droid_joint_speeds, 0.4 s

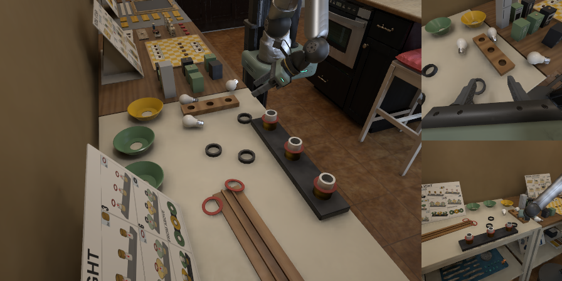R joints 6 27 -10 114 -49 65 -44, 401 -262 926, -38 -65 -65, -87 50 0, 64. Torso joints 454. Base. Camera 1173 -658 1424, -73 21 -65, 30 95 -3

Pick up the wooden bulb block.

[0.00, -0.11, -0.04, 0.24, -0.23, -0.20, 0.05, 0.42, 0.000, 0.000, 0.000, 0.000]
